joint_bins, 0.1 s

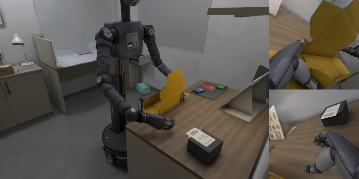R joints 30 28 -21 48 113 -53 -21, 624 -220 875, -1 92 -40, 100 1 0, 73, tips 15 3 124, 21 91 125, 4 91 125, -12 92 122, -28 93 108. L joints 2 25 -22 80 121 -40 -26, 470 85 856, -7 -97 -23, -99 8 -6, 96, tips 15 28 114, 21 -122 114, 4 -120 117, -12 -119 114, -25 -114 95. Torso joints 786. Base. Camera 1060 -906 1442, -65 63 -43, 70 71 -1

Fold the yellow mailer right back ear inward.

122 128 127 140 125 135 134 162 128 126 128 128 133 128 128 134 128 128 130 128 128 131 127 128 128 128 128 128 128 128 254 128 128 128 128 128 128 128 128 128 128 128 128 128 128 128 128 128 128 128
